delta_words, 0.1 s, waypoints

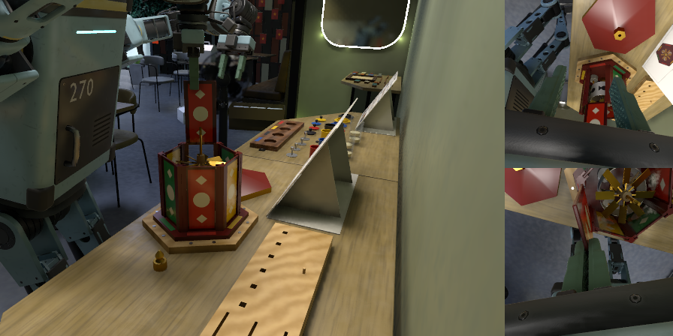R -132 134 859, 0 100 -1, 14 -1 -99, 3. L -65 148 1161, -17 91 -39, 91 -1 -41, 50. Base. Camera 468, 2 37 93, 100 -4 0

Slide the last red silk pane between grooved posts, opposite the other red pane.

R down 5 ccw 1 close 3 L right 0 B500500500
